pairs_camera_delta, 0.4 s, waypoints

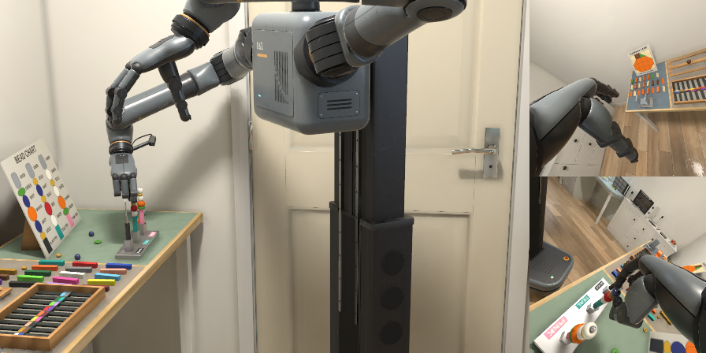R -364 70 1925, 5 98 18, 17 17 -97, 6, tips 17 29 108, 25 59 110, 6 44 68, -13 41 61. L -188 -102 1164, -4 97 22, 93 -5 37, 96, tips 17 13 122, 29 -106 123, 6 -107 125, -18 -107 121. Base. Camera 639, -2 -97 -23

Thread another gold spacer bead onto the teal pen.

R: grip=+6 thumb thumb_x=+1 thumb_y=-3 thumb_z=+0 index index_x=+1 index_y=+7 index_z=+0 middle middle_x=+0 middle_y=-1 middle_z=+5 ring ring_x=+0 ring_y=-1 ring_z=+4 | L: position x=+0 y=+0 z=+0 | base forward=+0 left=+0 turn_left=+0.0
